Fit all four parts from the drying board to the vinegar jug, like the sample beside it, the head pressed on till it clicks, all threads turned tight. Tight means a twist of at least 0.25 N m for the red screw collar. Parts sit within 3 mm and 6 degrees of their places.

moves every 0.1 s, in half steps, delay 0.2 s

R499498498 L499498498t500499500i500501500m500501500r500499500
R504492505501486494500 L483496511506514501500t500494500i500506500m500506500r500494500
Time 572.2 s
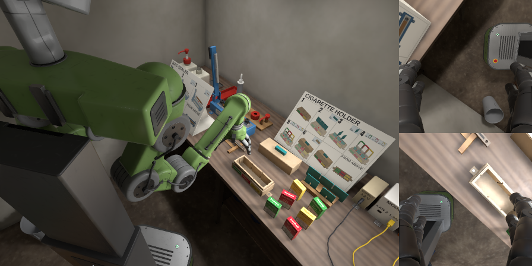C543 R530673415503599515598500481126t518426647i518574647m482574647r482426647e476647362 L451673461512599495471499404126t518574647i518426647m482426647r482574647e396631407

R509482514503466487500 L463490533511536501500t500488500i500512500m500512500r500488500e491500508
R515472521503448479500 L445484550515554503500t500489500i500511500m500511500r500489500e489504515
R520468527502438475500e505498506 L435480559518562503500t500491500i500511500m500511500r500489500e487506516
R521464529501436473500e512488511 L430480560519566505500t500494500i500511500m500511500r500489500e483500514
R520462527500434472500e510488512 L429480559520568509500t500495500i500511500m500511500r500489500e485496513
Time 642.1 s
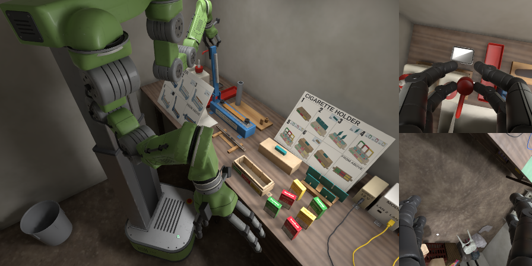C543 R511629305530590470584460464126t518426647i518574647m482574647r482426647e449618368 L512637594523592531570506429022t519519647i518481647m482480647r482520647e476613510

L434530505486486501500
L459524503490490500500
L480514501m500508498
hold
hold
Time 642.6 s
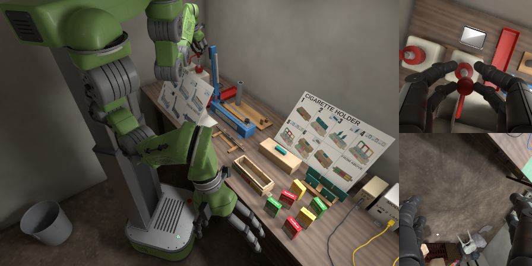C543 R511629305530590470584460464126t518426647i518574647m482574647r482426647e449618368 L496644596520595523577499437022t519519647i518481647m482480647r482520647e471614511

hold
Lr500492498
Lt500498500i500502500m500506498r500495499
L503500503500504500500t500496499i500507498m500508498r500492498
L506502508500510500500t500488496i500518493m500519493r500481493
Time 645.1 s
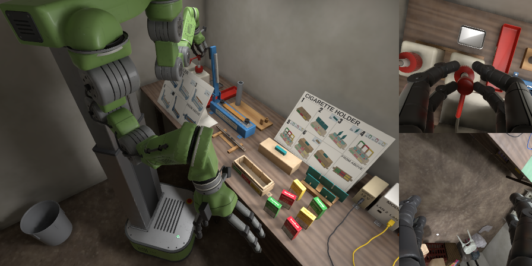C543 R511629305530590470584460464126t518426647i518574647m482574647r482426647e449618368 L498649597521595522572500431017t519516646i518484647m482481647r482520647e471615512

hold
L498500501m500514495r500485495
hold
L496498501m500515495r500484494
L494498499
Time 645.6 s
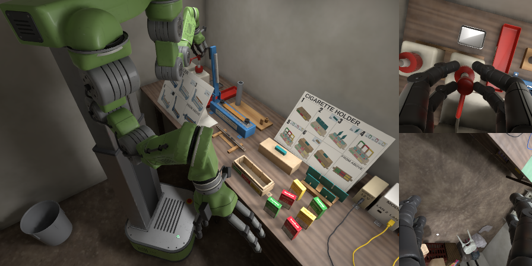C543 R511629305530590470584460464126t518426647i518574647m482574647r482426647e449618368 L498649597521595521572500431017t519516646i518484647m482481647r482519647e471614513

L495498497m500516495r500483494
L498498494m500516494
L501498494m500517494r500482493
hold
L503498497m500518493r500481493
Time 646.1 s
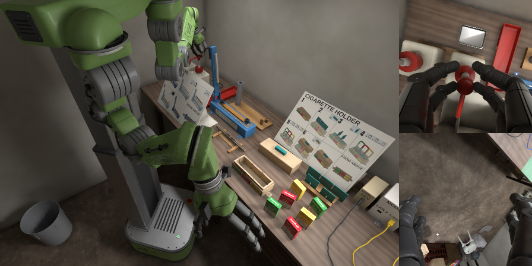C543 R511629305530590470584460464126t518426647i518574647m482574647r482426647e449618368 L498649597521595522572500431017t519516646i518484647m482481647r482519647e471615512

hold
L501500502m500519493
L500500503r500480492
L497500503m500520493
Lr500479492
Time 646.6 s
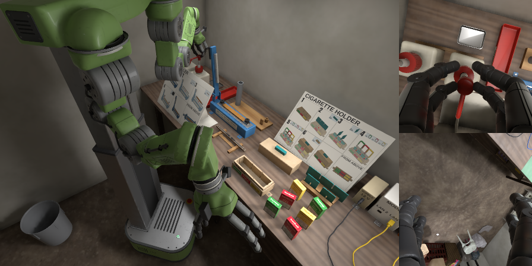C543 R511629305530590470584460464126t518426647i518574647m482574647r482426647e449618368 L499649597521595522572500431017t519516646i518484647m482481647r482519647e472614513

L496500498m500520492
Lm500521492
L497502497r500478491
Lm500522492
Lm500522491r500477491
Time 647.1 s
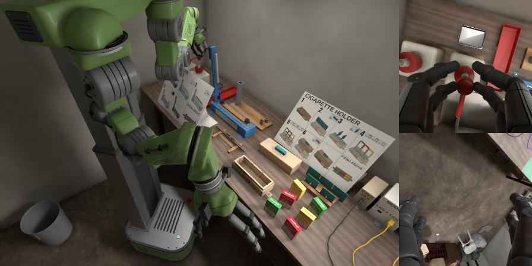C543 R511629305530590470584460464126t518426647i518574647m482574647r482426647e449618368 L498649597521595522572500431017t519516646i518484647m482481647r482519647e471615512

hold
Lm500523491
Lr500476490
hold
Lm500524490r500475490
L498500501
L498500504m500525490r500474489
L498500504
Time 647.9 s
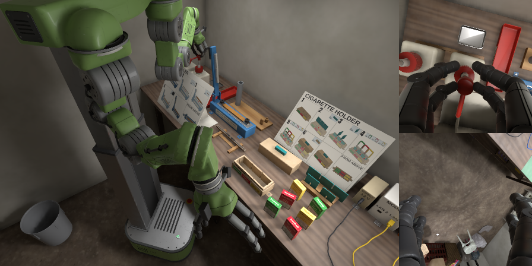C543 R511629305530590470584460464126t518426647i518574647m482574647r482426647e449618368 L498649597521595522572500431017t519516646i518484647m482481647r482519647e471615513

L497498503
L494498499m500526489r500473489
L495498497
L495498494r500473488
L495498494m500527489r500472488
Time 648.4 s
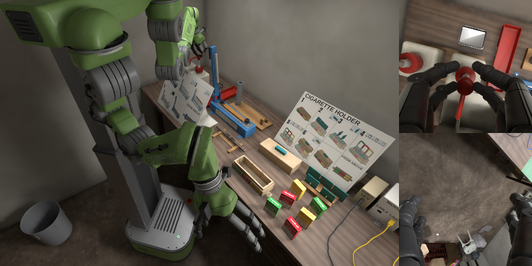C543 R511629305530590470584460464126t518426647i518574647m482574647r482426647e449618368 L498649598521595521572500431017t519516646i518484647m482481647r482519647e471614513

L498498494
L501498494m500528488r500472487
L501500494r500471487
L502500496
L505498496m500529487
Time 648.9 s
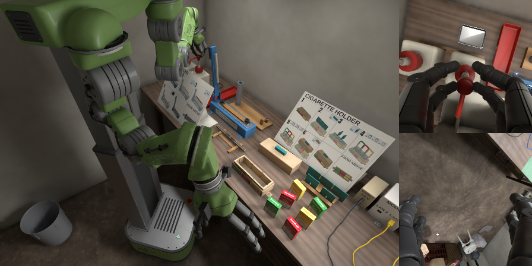C543 R511629305530590470584460464126t518426647i518574647m482574647r482426647e449618368 L498649597521595522572500431017t519516646i518484647m482481647r482519647e471615512

L504498499
L504500502m500530487r500471486
L503500503m500530486r500470486
L501498502
L500498503m500531486
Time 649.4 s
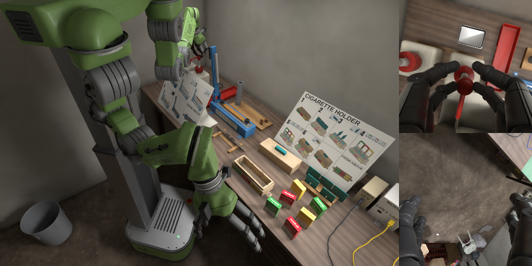C543 R511629305530590470584460464126t518426647i518574647m482574647r482426647e449618368 L499649597521595522572500431017t519516646i518484647m482481647r482518647e472615512

L498498504r500469485
L495500504m500531485
Lm500532485
L495500497
L495500494m500532484r500468484
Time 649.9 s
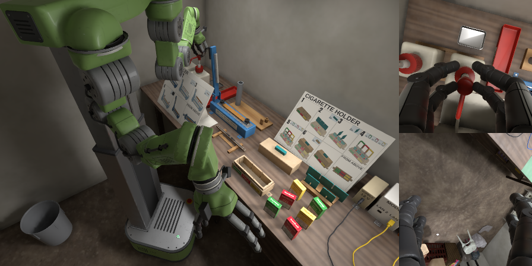C543 R511629305530590470584460464126t518426647i518574647m482574647r482426647e449618368 L499649598521595521572500431017t519516646i518484647m482481647r482518647e472614513

hold
Lm500533484
L499500498
Lm500533483r500467483
Lm500534483
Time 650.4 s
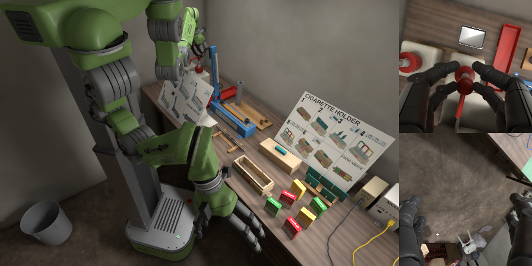C543 R511629305530590470584460464126t518426647i518574647m482574647r482426647e449618368 L498649597521595522572500431017t519516646i518484647m482481647r482519647e471615512

hold
hold
Lm500535482r500466482
L499498496
hold
hold
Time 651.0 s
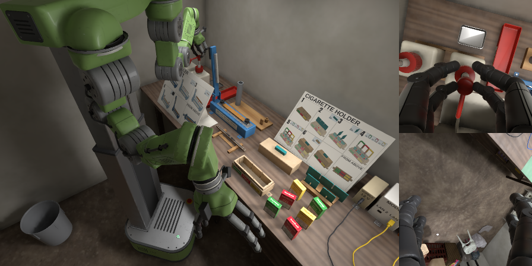C543 R511629305530590470584460464126t518426647i518574647m482574647r482426647e449618368 L498649597521595522572500431017t519516646i518484647m482481647r482518647e471615512

Lm500536481r500465481
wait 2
L499502498
L499508498m500537480
L499512498r500464480
L499516498
L500520497
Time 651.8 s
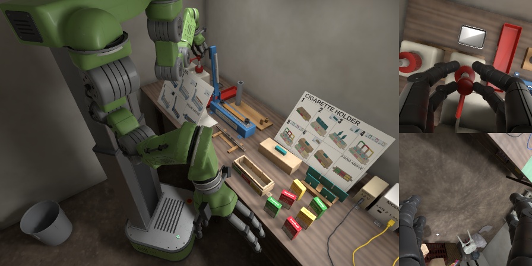C543 R511629305530590470584460464126t518426647i518574647m482574647r482426647e449618368 L498650597521595522572500431017t519516646i518484647m482481647r482518647e471615512

L500522497
hold
L499520498
hold
hold
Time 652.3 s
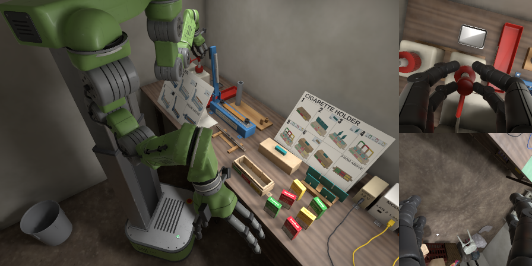C543 R511629305530591470584460464126t518426647i518574647m482574647r482426647e449618368 L498651597521595522572501431017t519516646i518484647m482481646r482518647e471616512

L502510499t500502500i500497500m500534481r500465481
L502502499t500508500i500492500m500529483r500471483
L500498500t500513500i500487500m500523486r500478486
L499492498t500516500i500483500m500515490r500486490e500492497
L497464497503498500500t500512500m500512492r500488491e502482499
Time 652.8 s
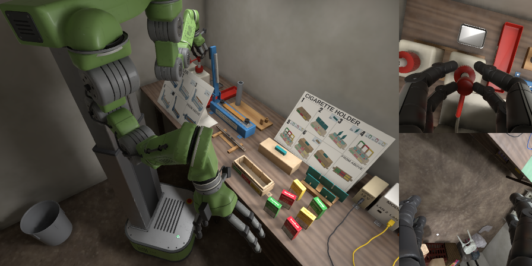C543 R511629305530590470584460464126t518426647i518574647m482574647r482426647e449618368 L498652597521595521572500431031t519524646i518477647m482481645r482519645e471616512

Re498500501 L497432497507492499500m500508494r500491494e502474499
L498414494514484499500m500505496r500493496
L498410491520480499500m500503498r500496498
L499414493525490505500m500501500r500499500
L500422497527506511500m500498501r500502501
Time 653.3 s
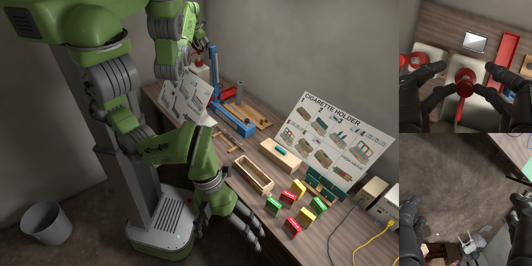C543 R511629305530590470584460464126t518426647i518574647m482574647r482426647e449618368 L498636597519593533579506439056t519536646i518464647m482480642r482520642e472612509

L500440497521512513500m500492503r500507502
L497458500516510510500m500486504r500514504e503502497
L498478501m500487503r500514503e503506503
Lm500491502e501504504
Lr500505501
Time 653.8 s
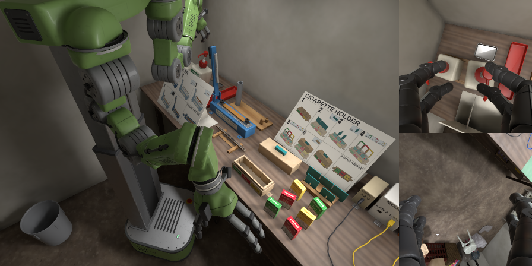C543 R511629305530591470584460464126t518426647i518574647m482574647r482426647e449618368 L498622597514587548574523437056t518536646i518464647m482469646r482531646e473611506

hold
hold
hold
L523508494498498507500
L548520492493496514500
L562528490493494516500
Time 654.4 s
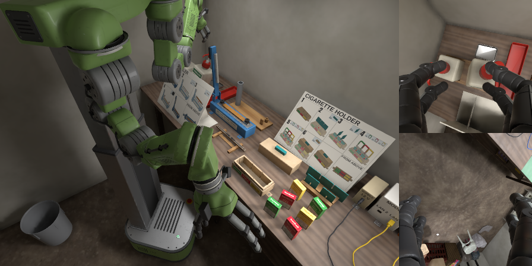C543 R511629305530590470584460464126t518426647i518574647m482574647r482426647e449618368 L500622596512587547574524437056t519536646i518464647m482464647r482536647e474611507

L564532489493494514500
L558538488495494512500
L546542490495496509500
L532540492497498505500
L521532493
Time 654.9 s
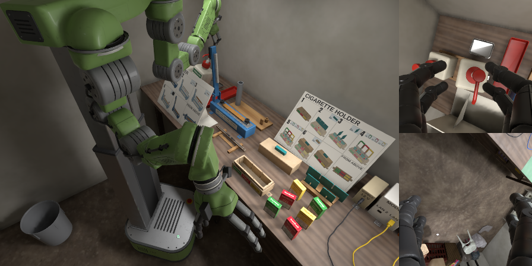C543 R511629305530591470584460464126t518426647i518574647m482574647r482426647e449618368 L515632594498591541573530439056t518536646i518464647m482464647r482536647e483610508

L507518496500500500500
L500506497500500500500
hold
hold
L497514500t500497500i500503500m500503500r500497500
L496532501t500495500i500505500m500505500r500495500
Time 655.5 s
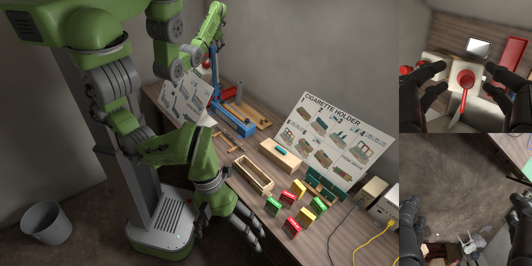C543 R511629305530590470584460464126t518426647i518574647m482574647r482426647e449618368 L518637593497591541573530439056t519536646i518464647m482464647r482536647e484612508

L491538502t500495500i500505500m500505500r500495500
L488530502i500505499m500505499r500495499
L492518499t500487497i500518495m500518495r500482495
Lt500497499i500505499m500505499r500495499
Lt500502500i500496501m500496501r500503501
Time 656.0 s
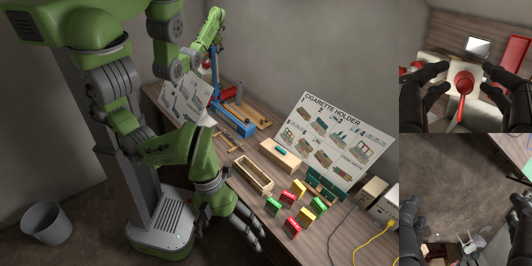C543 R511629305530590470584460464126t518426647i518574647m482574647r482426647e449618368 L517645594496591541573530439044t518530646i518470646m482471646r482530646e483616507

Lt500506502m500491503
Lt500499501i500500501m500500501r500500501
Lt500491501i500507501m500506501r500494501
Lt500498500i500501500m500502500r500499500
Lt500493498i500510497m500511497r500489497
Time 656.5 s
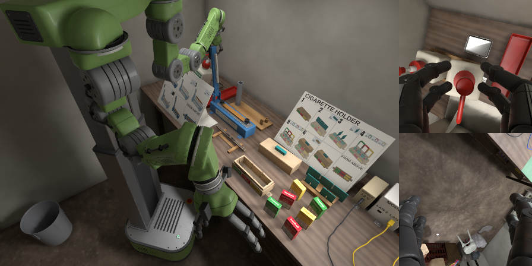C543 R511629305530590470584460464126t518426647i518574647m482574647r482426647e449618368 L517645594497591541573530439038t518527647i518473646m482473647r482527646e483616507

Lt500497500i500502500m500503500r500498500
Lt500496501i500503501m500504501r500497501
Lt500498501i500501502m500498501r500503501
Lt500493497i500510497m500511496r500489497
L497498500t500485493i500522490m500523490r500477490
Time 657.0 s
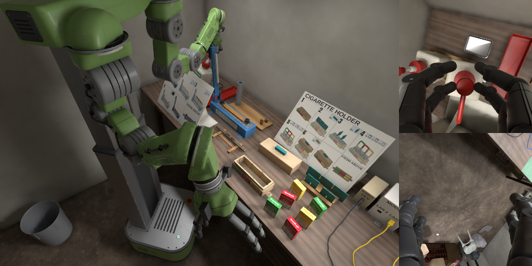C543 R511629305530590470584460464126t518426647i518574647m482574647r482426647e449618368 L517645594497591541573530439025t519520647i518479646m482479647r482522647e483616507

L494496502497504497500t500485493i500523489m500526488r500474489
L491492505493508495500t500493497i500511495m500522491r500479491
L489488509492510494500t500511505i500486507m500500501r500499501
L488488510491510492500
L483488514488510492500m500501501r500498501
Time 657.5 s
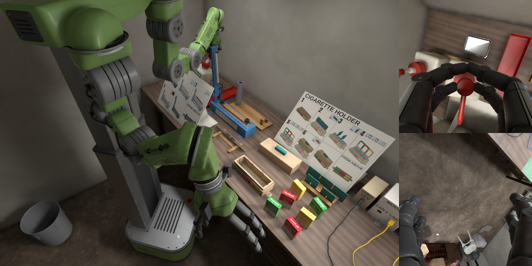C543 R511629305530591470584460464126t518426647i518574647m482574647r482426647e449618368 L517644595500592538572526435000t518508642i518496640m482481645r482519646e482615509

L483488517490508490500
L480490519491506489500m500503500r500496500
L477492519491504489500i500499500m500503500
L474494519491500489500r500495499
L472500516493498488500m500503500
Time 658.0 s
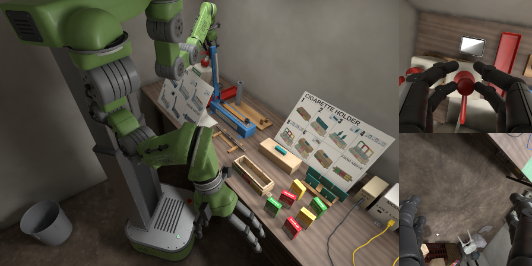C543 R511629305530591470584460464126t518426647i518574647m482574647r482426647e449618368 L513641599511595529569514429020t519519646i518482647m482480647r482521648e480611515

L471504509495498488500r500494498
L470504501498500488500m500504499r500493498
L475502495502500490500
L478502492505500491500
L481504490505500493500m500505498r500493498
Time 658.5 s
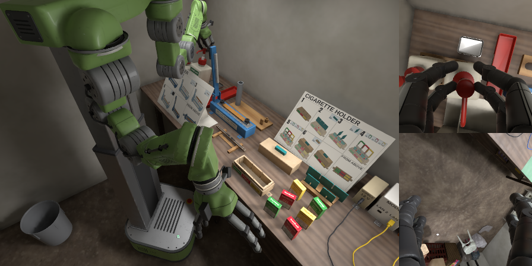C543 R511629305530590470584460464126t518426647i518574647m482574647r482426647e449618368 L506641601520595525570504429021t519519647i518482647m482480648r482521647e475611516

L482504491503500495500
L484508493502500493500r500492497
L485510494502500493500m500506498
L486514493503500495500
L489514493505500496500r500492498
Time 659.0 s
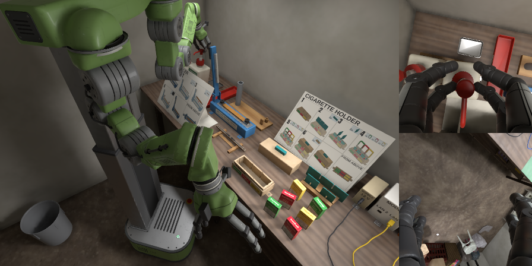C543 R511629305530591470584460464126t518426647i518574647m482574647r482426647e449618368 L502642599527592528570501429021t519519647i518482647m482479647r482520647e471615512

L492512496m500507498
hold
Lm500508498
Lr500491498
L497506497m500509498
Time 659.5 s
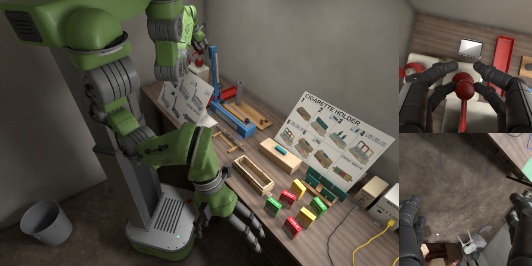C543 R511629305530590470584460464126t518426647i518574647m482574647r482426647e449618368 L500643598529591530570501429021t519519647i518482647m482479647r482520646e470617510

L501502492499502498500
L503498487500504500500
L504492483500506500500m500509497
L505492481500506500500
L503492482500506500500m500510497
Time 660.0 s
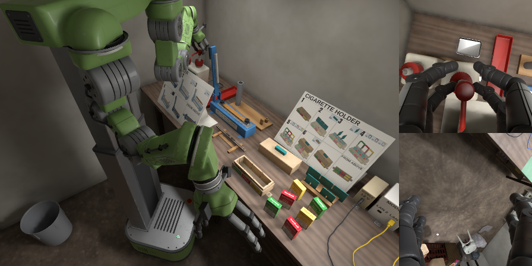C543 R511629306530590470584460464126t518426647i518574647m482574647r482426647e449618368 L501643596530591529568501427021t519519647i518482647m482480647r482518646e470617509

L503494482500506500500r500492498
L504494483500506500500m500510497
L503494485r500492498
L501496492500504500500
L499498496500502500500
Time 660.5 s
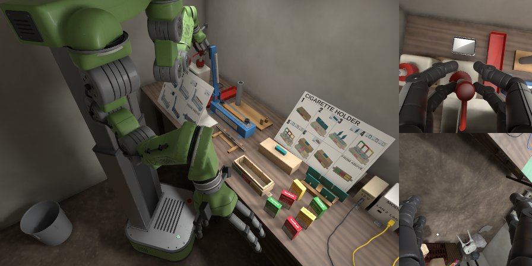C543 R511629305530590470584460464126t518426647i518574647m482574647r482426647e449618368 L503642592531591527565501424021t519519647i518482647m482481647r482519647e470617506

hold
Lm500510496
hold
hold
L497500497502502499500
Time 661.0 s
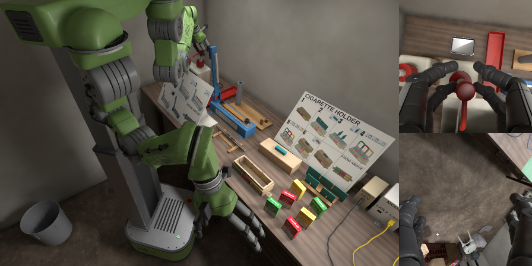C543 R511629305530590470584460464126t518426647i518574647m482574647r482426647e449618368 L503643592532591527564501423021t519519647i518482647m482481647r482519647e470617506

L497500497503504497500r500491497
L495502497505504496500
L495502497505504496500
L496504498503504495500
L496504501502504496500
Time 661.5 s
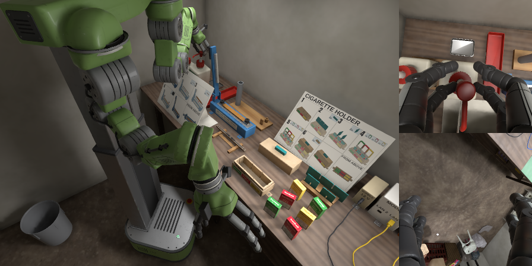C543 R511629305530590470584460464126t518426647i518574647m482574647r482426647e449618368 L503643591535589528562501421021t519519647i518482647m482481646r482519647e469619505

L494504502r500490497
L494502502
L496500501503500500500
hold
Lr500490496
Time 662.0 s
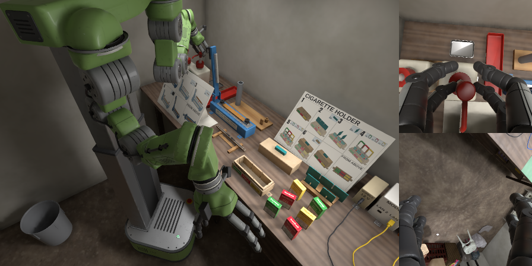C543 R511629305530590470584460464126t518426647i518574647m482574647r482426647e449618368 L502645592537588529560501420021t519519647i518482647m482481646r482519647e468620504

hold
hold
L501494494m500510497
L502492490
L505494488
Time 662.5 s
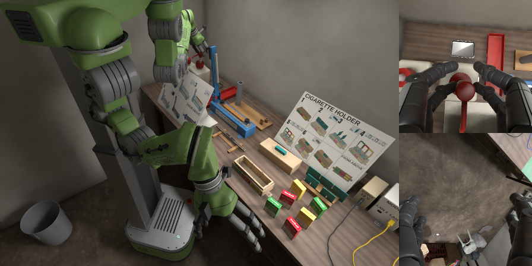C543 R511629305530590470584460464126t518426647i518574647m482574647r482426647e449618368 L502645592537588529560501420021t519519647i518482647m482481646r482519646e468620504

L507496486
L502500490
L499502496
L497504500r500491497
L497504503
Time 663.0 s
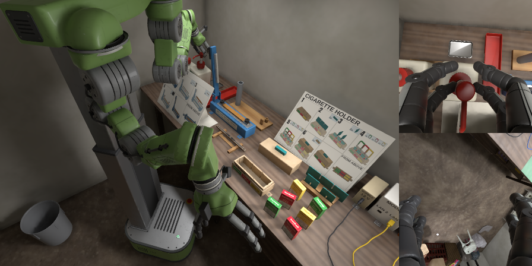C543 R511629305530590470584460464126t518426647i518574647m482574647r482426647e449618368 L503645590537588529560501420021t519519647i518482647m482481647r482519646e469621502

L495506504499500498500
L494506505
L492504506m500511497
L491504508
L491504508500500500500
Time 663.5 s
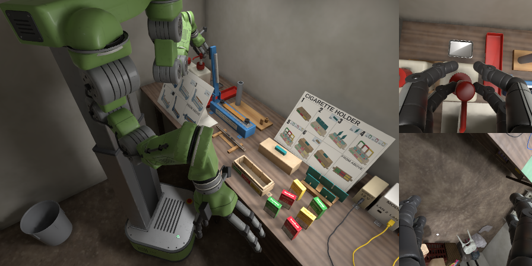C543 R511629305530590470584460464126t518426647i518574647m482574647r482426647e449618368 L503647591538588528560500420021t519519647i518482647m482481647r482519646e468621503

L491504508
Lm500511496
L497498500500500500500r500491498
hold
hold
